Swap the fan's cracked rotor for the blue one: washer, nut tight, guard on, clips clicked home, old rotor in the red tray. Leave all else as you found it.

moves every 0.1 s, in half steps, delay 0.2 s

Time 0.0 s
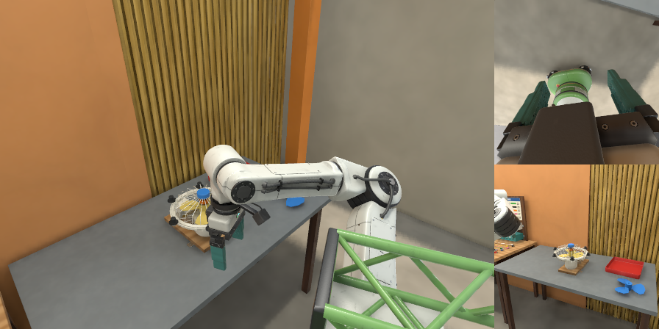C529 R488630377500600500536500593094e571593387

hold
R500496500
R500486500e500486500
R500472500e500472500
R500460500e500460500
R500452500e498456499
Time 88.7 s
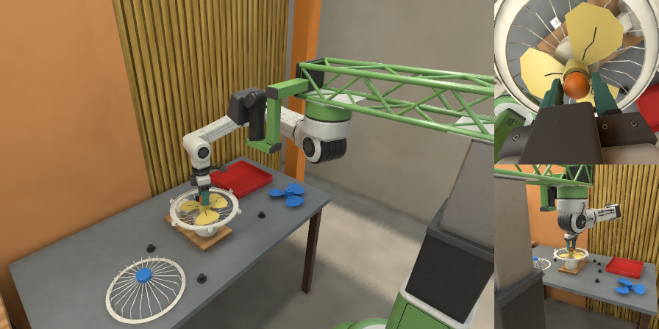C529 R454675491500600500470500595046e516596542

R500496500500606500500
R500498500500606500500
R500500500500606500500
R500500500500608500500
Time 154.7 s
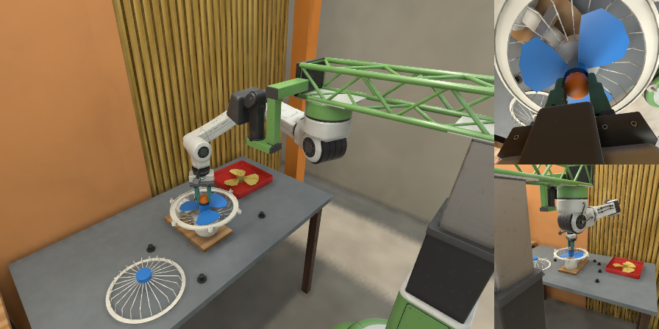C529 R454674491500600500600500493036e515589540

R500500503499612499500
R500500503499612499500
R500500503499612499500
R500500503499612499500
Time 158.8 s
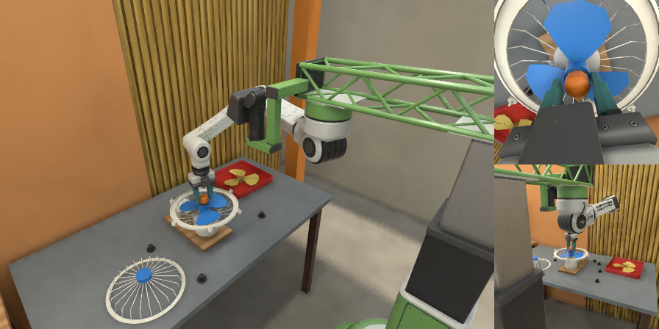C529 R454674491500600500427500431047e514584539

R500500500501392501500
R501500499500392500500
R501500499500390500500
R500498500500390500500
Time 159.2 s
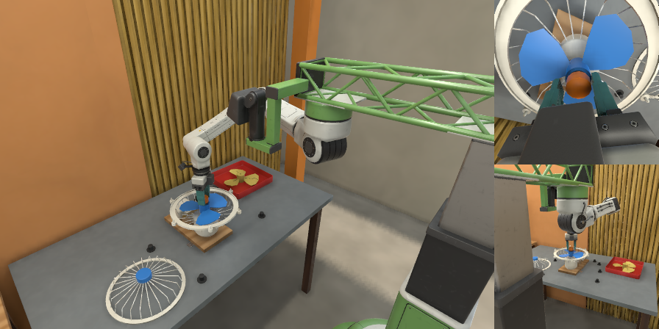C529 R454675491500600500499500400047e514586540

R500498500500390500500
R500500500500390500500
R500500500500390500500
R500500500500390500500
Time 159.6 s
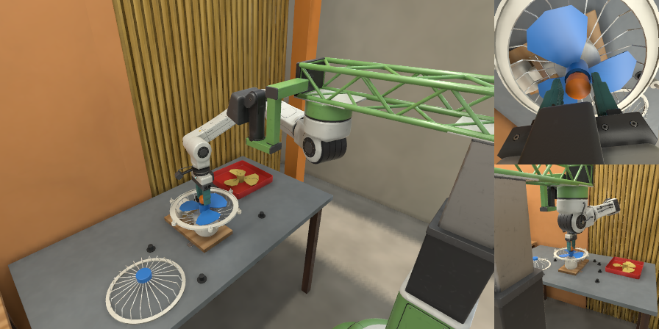C529 R454675491500600500571500430047e515588540

R500498500500392500500
R500498500500392500500
R500500500500390500500
R500500500500390500500
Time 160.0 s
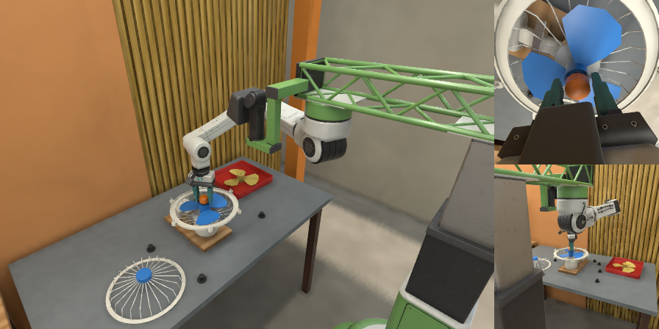C529 R454674491500600500600500503047e515589540

R500500500500390500500
R500500500500390500500
R500500500500390500500
R500498500500396500500
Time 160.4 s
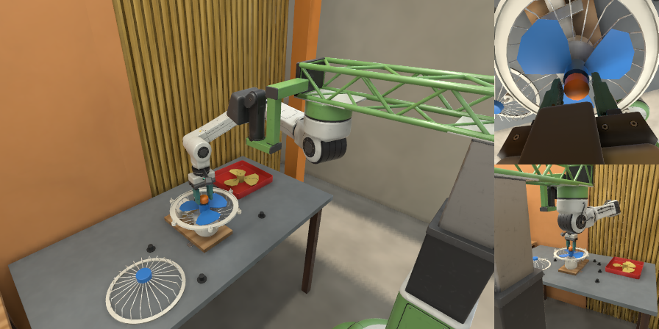C529 R454675491500600500567500574047e515590541

R501498499500432500500
R501500499500472500500
hold
R500500500500500500460
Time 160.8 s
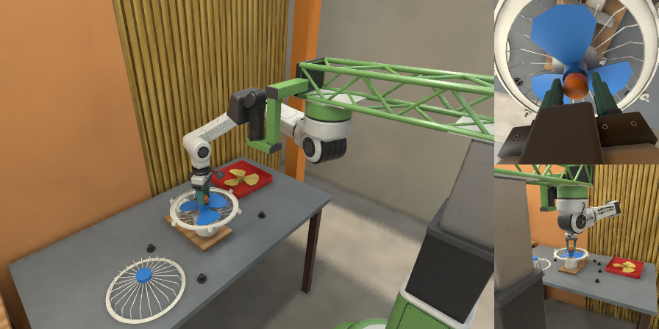C529 R454675491500600500522500598047e515591541

R500498500500502500460
R500498500500500500460
hold
hold
